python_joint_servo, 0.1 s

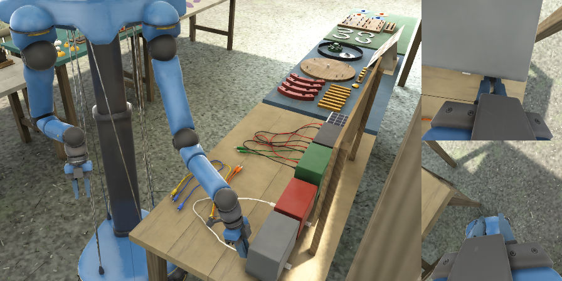R joints -28 -31 139 -11 -87 27, 310 -142 117, 40 0 -91, 0 -100 0, 30. L joints 12 31 61 -13 -73 35, 665 386 60, 27 28 -92, 71 -71 -1, 12. Torso joints 773. Base. Camera 1398 28 1079, -79 24 -57, 26 96 4
right.servo_j([-0.491, -0.543, 2.433, -0.194, -1.520, 0.464])
right.gripper.move(0.030)
left.servo_j([0.204, 0.536, 1.064, -0.229, -1.274, 0.611])
left.gripper.move(0.012)
torso.move(0.773)
base.move(0.000, 0.000, 0.000)

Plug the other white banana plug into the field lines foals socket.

right.servo_j([-0.489, -0.544, 2.434, -0.193, -1.518, 0.463])
left.servo_j([0.202, 0.534, 1.069, -0.229, -1.277, 0.611])
left.gripper.move(0.030)
